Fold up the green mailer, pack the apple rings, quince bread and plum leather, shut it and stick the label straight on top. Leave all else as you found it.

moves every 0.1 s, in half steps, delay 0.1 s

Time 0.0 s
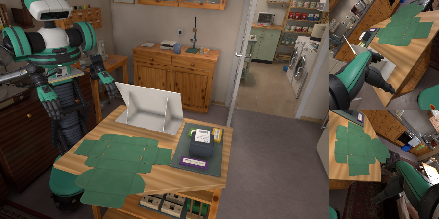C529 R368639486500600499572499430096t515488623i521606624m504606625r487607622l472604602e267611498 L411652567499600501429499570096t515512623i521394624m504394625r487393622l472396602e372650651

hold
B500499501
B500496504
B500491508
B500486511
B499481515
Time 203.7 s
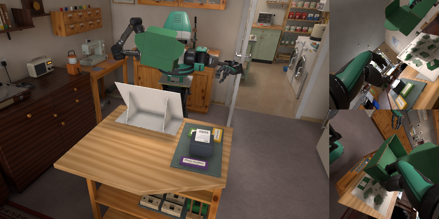C529 R471601610477594476595516472004t515541624i525559623m506559625r490543556l478542551e414611663 L596628585447556436552581528030t514476624i524431625m506431625r490460566l479461560e648643702

B506567470
B506567470
B506567471
B507566471
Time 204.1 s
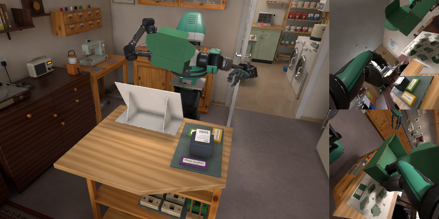C529 R492601606475594478591516463004t515541624i525559623m506559625r490543556l478542551e443611664 L614628569441556442554581523030t514476624i524431625m506431625r490460566l479461560e679643677

B507565471
B506563472
Rt504526488i496484493 B505561473
B505559474
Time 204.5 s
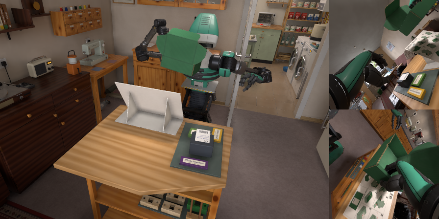C529 R507601601473594480589516456004t515541624i525559623m506559625r490543556l478542551e459611662 L626629555437556446556581519030t514476624i524431625m506431625r490460566l479461560e696643661

B505557475
B505554477
B505550478
B505547479
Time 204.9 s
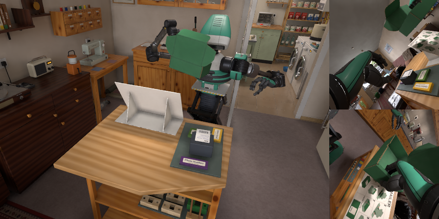C529 R522601595472594482585516450004t515541624i523560623m506559625r490543556l478542551e479611660 L637629542433556451557581515030t514476624i524431625m506431625r490460566l479461560e715643642

B504543481
B503540483
B503535484
B503531486
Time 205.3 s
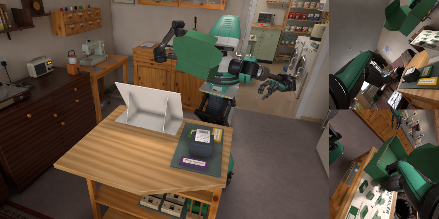C529 R532601590471594484582516446004t515541624i523560623m506559625r490543556l478542551e493611657 L645629530431556454558581512030t514476624i524431625m506431625r490460566l479461560e728643626

B502527488
B501523490
B501517492
B501512495
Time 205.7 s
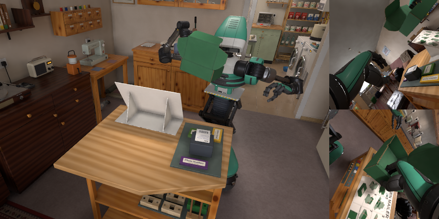C529 R538601587470594485581516443004t515541624i523560623m506559625r490543556l478542551e503611655 L649629523429556457558581510030t514476624i524431625m506431625r490460566l479461560e736643615

B501508497
hold
B500503497
B500507494
